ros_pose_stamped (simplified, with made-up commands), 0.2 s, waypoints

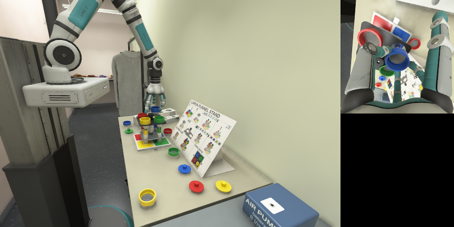R 418 229 199, 0 0 -100, 98 -18 0, 55, tips 0 -34 146, 101 -33 139, 21 30 146, -20 30 147, -98 -32 141. Base. Camera 442 -684 473, 7 94 -32, 100 -7 2
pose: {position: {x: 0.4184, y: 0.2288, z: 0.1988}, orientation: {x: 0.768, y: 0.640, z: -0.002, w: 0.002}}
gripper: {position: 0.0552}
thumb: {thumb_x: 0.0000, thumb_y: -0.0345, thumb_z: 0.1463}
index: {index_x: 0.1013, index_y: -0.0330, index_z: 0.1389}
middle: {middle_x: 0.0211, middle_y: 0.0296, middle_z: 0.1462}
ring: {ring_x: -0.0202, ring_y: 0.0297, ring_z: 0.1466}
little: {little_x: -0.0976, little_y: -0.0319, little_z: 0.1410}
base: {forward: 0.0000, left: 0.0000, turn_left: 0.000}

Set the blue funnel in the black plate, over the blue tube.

pose: {position: {x: 0.4185, y: 0.2294, z: 0.1969}, orientation: {x: 0.768, y: 0.641, z: -0.001, w: 0.002}}
gripper: {position: 0.0404}
thumb: {thumb_x: 0.0000, thumb_y: -0.0308, thumb_z: 0.1455}
index: {index_x: 0.1012, index_y: -0.0329, index_z: 0.1389}
middle: {middle_x: 0.0188, middle_y: 0.0280, middle_z: 0.1453}
ring: {ring_x: -0.0169, ring_y: 0.0251, ring_z: 0.1448}
little: {little_x: -0.0981, little_y: -0.0318, little_z: 0.1403}
base: {forward: 0.0000, left: -0.0001, turn_left: 0.000}
